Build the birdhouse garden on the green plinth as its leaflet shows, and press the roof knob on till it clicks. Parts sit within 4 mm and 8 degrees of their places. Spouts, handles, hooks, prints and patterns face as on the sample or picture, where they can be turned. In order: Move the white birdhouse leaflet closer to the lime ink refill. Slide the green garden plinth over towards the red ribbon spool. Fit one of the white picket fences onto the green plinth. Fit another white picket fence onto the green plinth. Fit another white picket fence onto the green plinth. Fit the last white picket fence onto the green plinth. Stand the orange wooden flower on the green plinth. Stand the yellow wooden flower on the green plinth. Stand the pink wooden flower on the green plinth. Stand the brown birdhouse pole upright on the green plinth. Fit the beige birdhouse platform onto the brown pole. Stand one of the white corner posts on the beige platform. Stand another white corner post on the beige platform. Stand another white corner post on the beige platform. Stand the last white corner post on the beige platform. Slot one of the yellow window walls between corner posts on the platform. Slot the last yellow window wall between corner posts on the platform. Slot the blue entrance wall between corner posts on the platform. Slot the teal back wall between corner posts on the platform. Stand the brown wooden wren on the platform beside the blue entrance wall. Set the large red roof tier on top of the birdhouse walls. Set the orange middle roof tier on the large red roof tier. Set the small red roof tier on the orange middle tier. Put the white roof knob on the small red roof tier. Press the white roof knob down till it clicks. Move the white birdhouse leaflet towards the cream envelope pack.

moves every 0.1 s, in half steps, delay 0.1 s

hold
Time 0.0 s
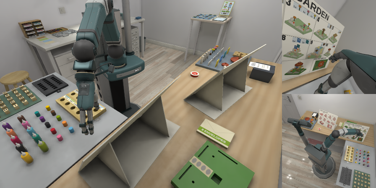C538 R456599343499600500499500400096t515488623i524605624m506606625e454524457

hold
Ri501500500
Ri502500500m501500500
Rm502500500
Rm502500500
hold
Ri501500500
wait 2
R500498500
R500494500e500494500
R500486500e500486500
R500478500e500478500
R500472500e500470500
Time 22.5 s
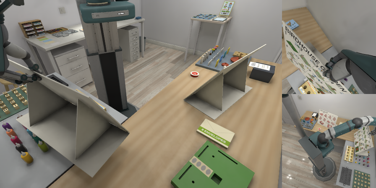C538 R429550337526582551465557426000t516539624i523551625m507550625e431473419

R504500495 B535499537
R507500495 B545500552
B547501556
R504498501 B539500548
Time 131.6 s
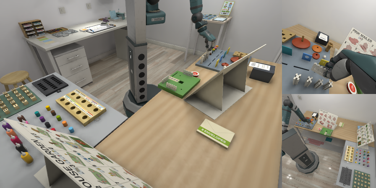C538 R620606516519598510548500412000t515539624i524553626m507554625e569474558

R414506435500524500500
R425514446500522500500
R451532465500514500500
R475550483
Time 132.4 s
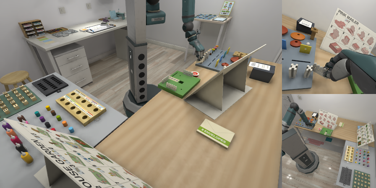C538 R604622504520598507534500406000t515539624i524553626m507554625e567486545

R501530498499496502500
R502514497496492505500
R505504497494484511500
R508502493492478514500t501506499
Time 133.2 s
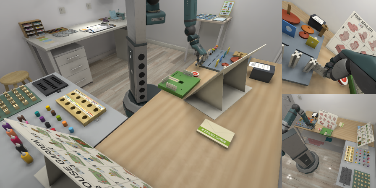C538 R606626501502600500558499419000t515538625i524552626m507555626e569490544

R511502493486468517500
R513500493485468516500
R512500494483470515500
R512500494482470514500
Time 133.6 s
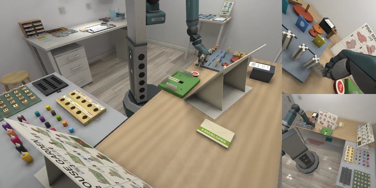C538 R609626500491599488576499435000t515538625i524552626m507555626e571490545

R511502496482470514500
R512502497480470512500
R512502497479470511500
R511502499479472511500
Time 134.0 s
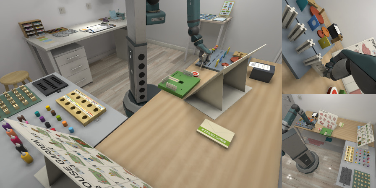C538 R611626498486595471588499453000t515538625i524552626m507555626e573492546

R510502500477472510500
R510504500474472510500
R509504502474472510500
R509504502474474507500
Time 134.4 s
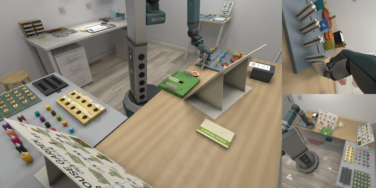C538 R613626497487587452596499472000t515538625i524552626m507555626e575494546

R509504502474478505500i500498499
R508504503474480505500
R506502502479484504500
R503502502486490505500
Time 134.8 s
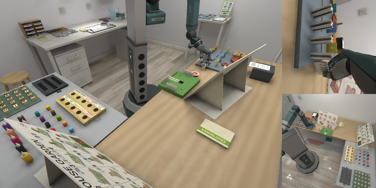C538 R615626497492576436599499487000t515538625i524552625m507555626e577498546

R503500500493494502500
R502500501497498500500
R500500500
hold
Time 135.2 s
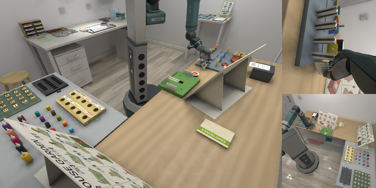C538 R615626497493574433599500490000t515538625i524552625m507555626e578498546

hold
R500484500
R500466500t502507498m499496498
R500454500
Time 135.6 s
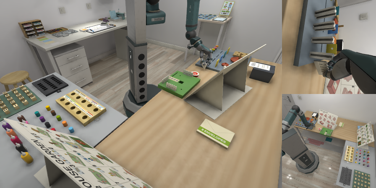C538 R615623497493574433599500489000t515538625i524553626m507555626e577495547

R500452500
R500452500
R497454498
R486458492501504498500
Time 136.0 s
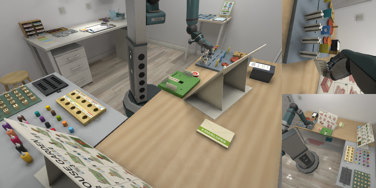C538 R615613497493574433599500489000t516538625i524553626m506554625e573486550

R471464485502510497500
R447480474502516497500
R424496464505522497500
R411506458507526495500
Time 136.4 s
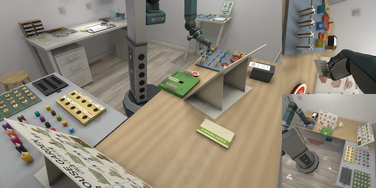C538 R605609492488576436598498479000t516538625i525553626m506554625e567482549

R405508456505528494500
R402510456505530494500
R400512455505530494500
R400514455505530494500
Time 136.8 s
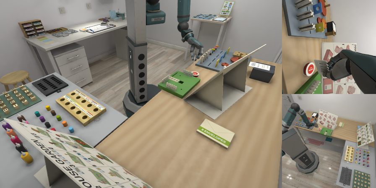C538 R585611484479580443591494459000t516538625i525553626m506554625e558483542

R403516455505530494500
R403520455503530492500
R406524457502528494500
R417528463502524494500
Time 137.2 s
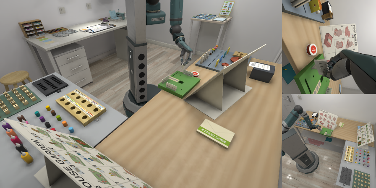C538 R565615475472583451580491440000t516538625i525553626m506554625e548486535

R434528471501520496500
R455526483501512498500
R476522492501506498500m500498499
R488516499
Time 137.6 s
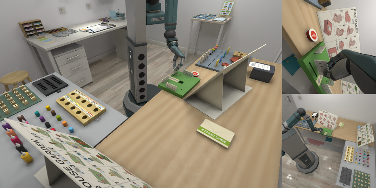C538 R555621471469584455573490432000t516538625i525553626m506554625e543491531

R494508498500502500500
hold
hold
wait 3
R498500503498496506500
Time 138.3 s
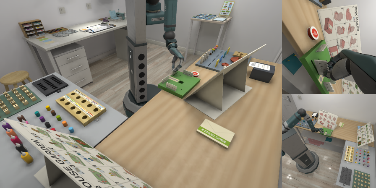C538 R554622471469584455572490432000t516538625i525553626m506555625e543492530

R496502502494492511500
R499506502495492509500
R503508502
R504504501
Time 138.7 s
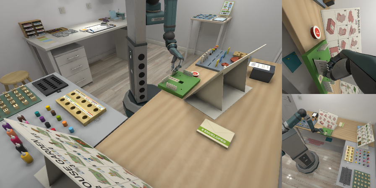C538 R554623471467581452576493435000t516538625i525553626m506555625e543493530

R504502498
R502502497
R502502497
hold
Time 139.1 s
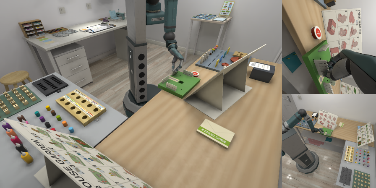C538 R554623471467581451576492436000t516539625i525553626m506555625e543494530

R498502499
R498508499
R498512499t500507498i499496499
R500510500
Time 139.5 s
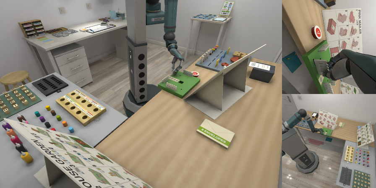C538 R554624470467581452576493436000t516539625i525553626m506555625e543495529

R502506501
hold
R502502501
R503504502
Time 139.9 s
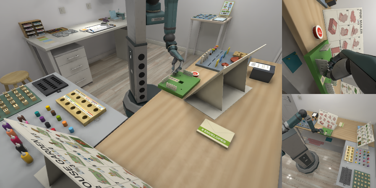C538 R554625470467581452576492436000t515539625i525553626m506555625e543496529

R502508504500500500500
hold
Rt503507497
hold
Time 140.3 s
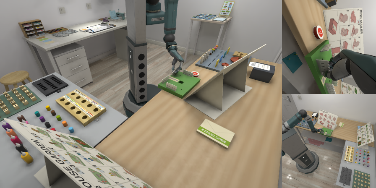C538 R555626470467581451576492436000t514539624i525553626m506555625e544496529

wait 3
Rt502503499i499497499m500499499
Rt499500500i500499500m500499500
Rt500498500i500502500m500502500
Rt500496500i500505500m500505500
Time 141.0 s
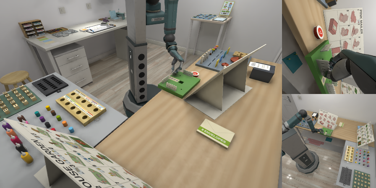C538 R555626471467581452576492436002t513538624i525554626m506555625e544497528

Rt501494500i500511500m500507500
Rt501495500i499508499m500505500
Rt501498500i499504499
Ri499499499
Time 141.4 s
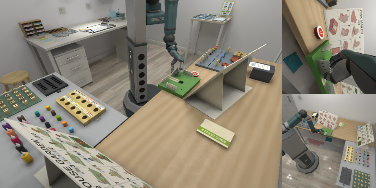C538 R555626471467581452576492436015t514533624i524563626m506561625e544497528

R503498502504502498500t501500500
R511494509512502497500
R516492512518502496500
R516490515520504498500
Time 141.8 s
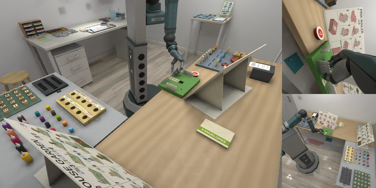C538 R556626472468584457575495434014t515533624i524561625m506561625e544494530

R511492511515504497500
R506496505508502499500
hold
hold
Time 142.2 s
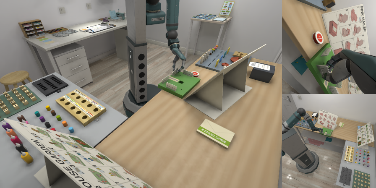C538 R558625474468588465574500433014t515533624i524561625m506561625e545491531

hold
Rt500504500i500496500m500495500
hold
Ri500496500m500495500
Rt500504500i500495500m500495500
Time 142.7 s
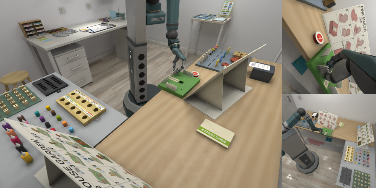C538 R558625474468588465574500433007t515536624i524558625m506557625e545491531

Rm500495500
Rt500504500i500495500m500495500
Rt500500499i500497500m500499499
Rt500504498i499498499m500498498
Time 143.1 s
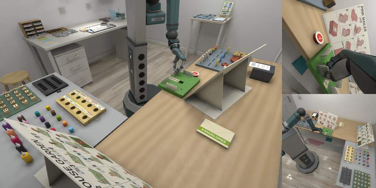C538 R558625474468588465574500433001t515537625i524554626m506553626e545491531

Rt501506498
Rm500497499
R500498500
R500496500i500498499
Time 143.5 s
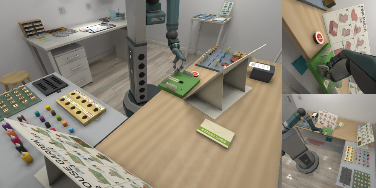C538 R558625474468588465574500433001t515538624i523554625m507554625e545491531

R498496499
R498500499
R500504500
R502508501
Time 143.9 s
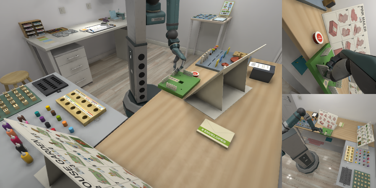C538 R558624474468588465574500433001t515538624i524554625m507554626e545491531

R502512504
R502512504
R502510501500500500500
hold
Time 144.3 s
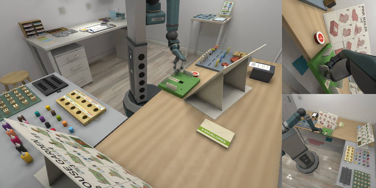C538 R558626475468588465574500433001t515538624i524554625m507554626e545493531

hold
hold
R502498501t500502499i500499500m500498499
R500496503t501500500i500500501m500499500
Rt500498500i500502500m500502500
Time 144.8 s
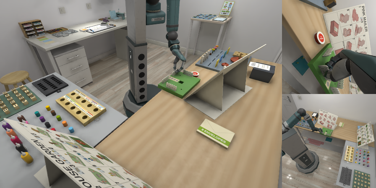C538 R559626475469588465574500433001t515538624i524554625m507554626e545492531

Rt500496500i500504500m500505500
Rt500496500i500506500m500505500
Ri500504500m500506500
Ri500503500
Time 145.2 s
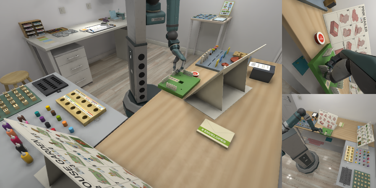C538 R558626475468588465574500433010t515534624i524559625m507558626e545492531

Rt500499500
R500496500t500495500i500506500m500505500
R503482500t500489500i500511500m500511500
R506466502
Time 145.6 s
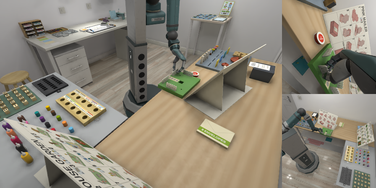C538 R559625475469588465574500433018t515531624i524563625m507563626e545491532

R514458511501498498500t500493500i500507500
R527458524502496497500
R549468541504494495500
R568480559505492494500
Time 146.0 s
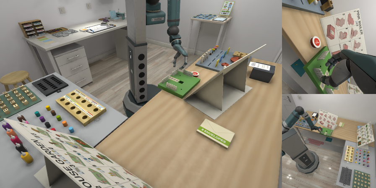C538 R563617478471589465576499435035t515522624i524572625m507572626e547483537

R578488569506490492500
R580490573507488491500
R582488574507488491500
R585490574509486492500
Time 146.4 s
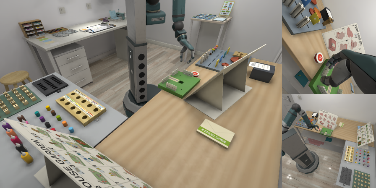C538 R579614492479592467580497441035t515522624i524572625m507572626e556479544

R586490575509486492500
R583490575509486492500
R582490577508486493500
R584492578509486495500
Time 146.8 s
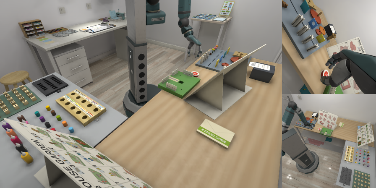C538 R596612508487595471586496448035t515522624i524572625m507572626e565476553

R584494578511486493500
R585494577509486495500
R584496578509486495500
R582498580511486496500
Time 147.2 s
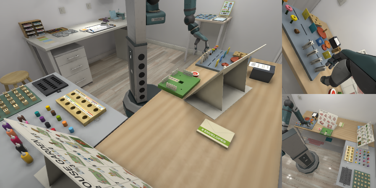C538 R614611524493597476590496458035t515522624i524572625m507572626e573475562

R582500580511486496500
R581502581511486496500
R581506581511488496500
R581506581511488496500
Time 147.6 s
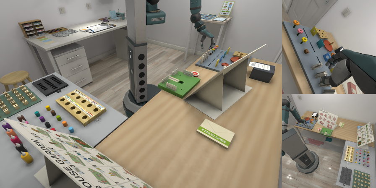C538 R630611540498599483594497466035t515522624i524572625m507572626e581476571

R580508583510488497500
R578510582510490497500
R578512582511490499500
R578512582511492499500
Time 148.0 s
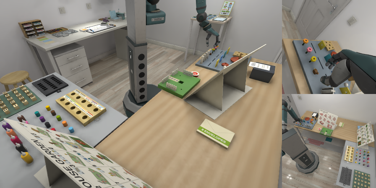C538 R647613557500600490596497474035t515522624i524572625m507572626e589480580

R580510580511492499500
R575512579510492500500
R567514573508494499500
R556516562508496499500
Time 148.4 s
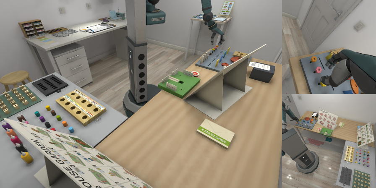C538 R663616573500600497598500479035t515522624i524572625m507572626e595486588

R536520541
R517520524503498500500
R509514512
R503508505
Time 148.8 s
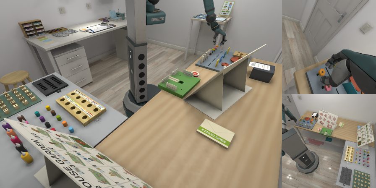C538 R670620581500600501598500481035t515522624i524572625m507572626e598491590

hold
hold
hold
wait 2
R499510502
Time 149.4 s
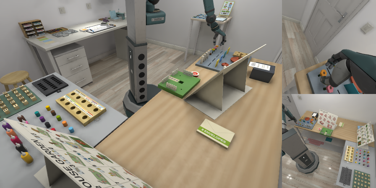C538 R670620581500600501598500481035t515522624i524572625m507572626e599491590

R500518503500498500500
R502520501
R500516500
hold
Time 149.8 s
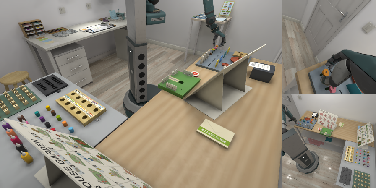C538 R670624581500600500598500481035t515522624i524572625m507572626e600494590

R500502500500500500500
R500500500
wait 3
Rt500505500i500495500m499494500
hold
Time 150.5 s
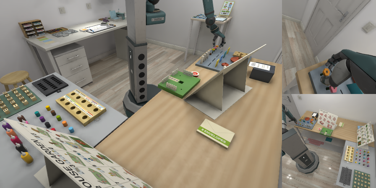C538 R670624581500600500598500481034t515523624i524571625m507571626e600494590

Rt500505500i500495500m500494500
Rt500504500i500495500m500494500
Rt500504500i500495500m500494500
Ri500495500m500494499
